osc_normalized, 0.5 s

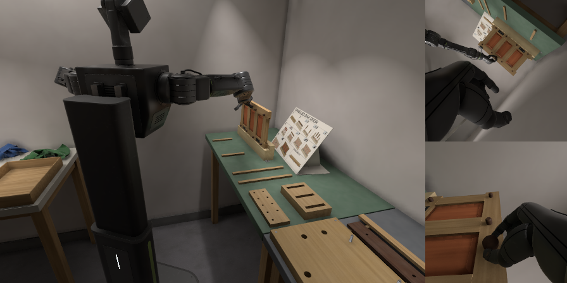R 786 -362 285, 57 -47 -67, 80 49 34, 11, tips 12 22 104, 13 55 105, 6 38 53, -8 36 47, -18 35 43. L 631 338 336, 94 -33 -1, 33 93 18, 22, tips 12 -16 104, 13 -63 105, 6 -36 62, -8 -34 55, -17 -32 50. Base. Camera -648 -526 640, 88 26 -39, 28 -96 0

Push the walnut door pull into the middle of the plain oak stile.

[0.000, 0.000, 0.000, 0.000, 0.000, 0.000, 0.63, -0.006, -0.093, 0.020, -0.013, 0.082, 0.025, 0.000, 0.000, 0.000, 0.000, 0.000, 0.000, 0.000, 0.000, 0.000, 0.000, 0.000, 0.000, 0.000, 0.000, 0.000, 0.46, 0.000, 0.000, 0.000, 0.000, 0.000, 0.000, 0.000, 0.000, 0.000, 0.000, 0.000, 0.000, 0.000, 0.000, 0.000, 0.000, 0.000, 0.000]
